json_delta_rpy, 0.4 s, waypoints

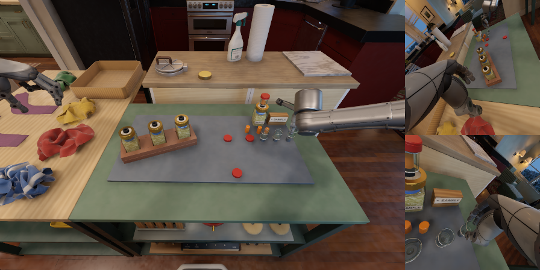R 670 -402 83, 0 0 -100, 69 -72 0, 24, tips 15 30 133, 26 70 135, 7 71 135, -11 44 67. L 545 480 305, 0 0 -100, -54 84 0, 67, tips 12 -9 134, 25 -93 136, 7 -93 135, -11 -43 71. Base. Head 0 46. Camera 136 1 600, 69 0 -72, 0 -100 0

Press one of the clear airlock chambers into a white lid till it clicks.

{"right": {"position": {"x": 0.2, "y": 0.1, "z": 35.3}, "grip": 0.09, "thumb": {"thumb_x": 1.6, "thumb_y": 19.6, "thumb_z": -6.0}, "index": {"index_x": -1.8, "index_y": -10.3, "index_z": -2.8}, "middle": {"middle_x": -0.1, "middle_y": -9.9, "middle_z": -3.3}, "ring": {"ring_x": 0.0, "ring_y": 1.0, "ring_z": -4.8}}, "left": {"position": {"x": -0.2, "y": 0.1, "z": 0.0}, "thumb": {"thumb_x": -0.1, "thumb_y": -0.3, "thumb_z": 0.0}, "index": {"index_x": 0.0, "index_y": -0.7, "index_z": 0.0}, "middle": {"middle_x": -0.7, "middle_y": -0.6, "middle_z": 0.0}, "ring": {"ring_x": 0.0, "ring_y": -0.5, "ring_z": 0.0}}, "base": {"forward": -0.1, "left": 0.0, "turn_left": 0.0}}
